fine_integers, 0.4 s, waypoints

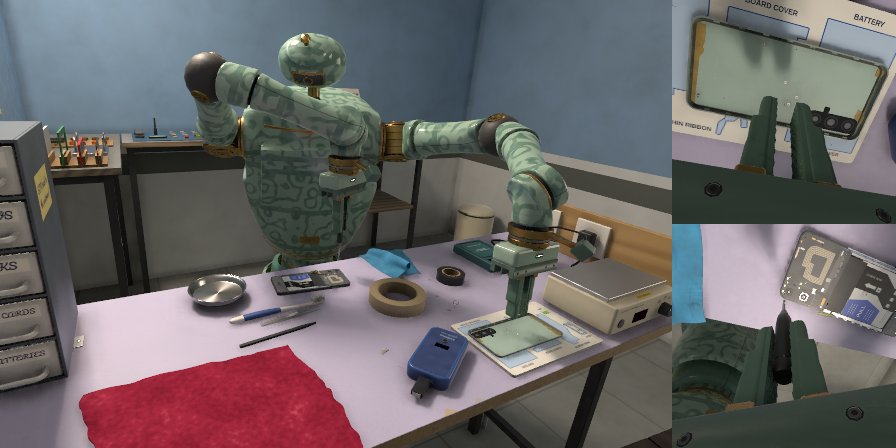R 451 58 114, 1 -1 -100, 76 -65 1, 11. L 691 351 53, 8 1 -100, 39 -92 2, 12. Base. Camera 1282 -34 419, -94 9 -34, 8 100 5
45057,5804,11361,28433,13104,82,1113,69126,35141,5282,30680,6325,1287,1236,0,0,0

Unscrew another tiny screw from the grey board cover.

45207,5559,10142,28434,13097,81,0,69126,35137,5282,30682,6325,1289,1236,-4,-15,0
